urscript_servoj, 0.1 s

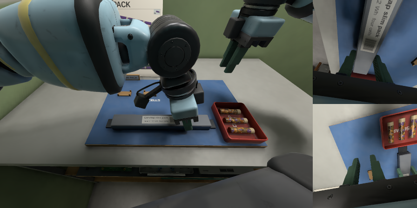R joints 148 54 -81 104 -71 112 -22, 480 -291 142, 1 0 -100, -97 23 -1, 24. L joints 144 2 -89 100 109 -70 -6, 381 -139 45, -8 -32 -95, 97 -23 0, 39. Torso joints 246. Base. Head -13 49. Camera 238 -17 303, 64 -14 -75, -22 -98 0
servoj([2.5808, 0.9471, -1.4115, 1.8193, -1.2370, 1.9469, -0.3891]) # right
rq_move(199) # right
servoj([2.5047, 0.0407, -1.5519, 1.7481, 1.8992, -1.2176, -0.0997]) # left
rq_move(164) # left
set_torso([0.246])
set_base([0.000, 0.000, 0.0000])
set_head([-0.2200, 0.8508])

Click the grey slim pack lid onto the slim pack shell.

servoj([2.5793, 0.9469, -1.4123, 1.8159, -1.2386, 1.9464, -0.3927]) # right
servoj([2.4861, 0.0389, -1.5693, 1.7557, 1.8758, -1.2017, -0.0952]) # left
rq_move(195) # left
set_base([0.000, 0.000, -0.0001])
